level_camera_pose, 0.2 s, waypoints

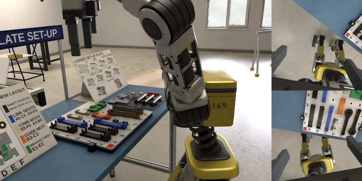R -179 77 978, 0 100 0, 6 0 100, 110. L -143 90 649, 0 100 0, 6 0 100, 110. Base. Camera 1403, -1 31 95, 100 4 0
R455519495500600500506500600110 L464522412500600500506500600110 B500500500

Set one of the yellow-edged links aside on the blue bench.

R455522496502600500506500600110
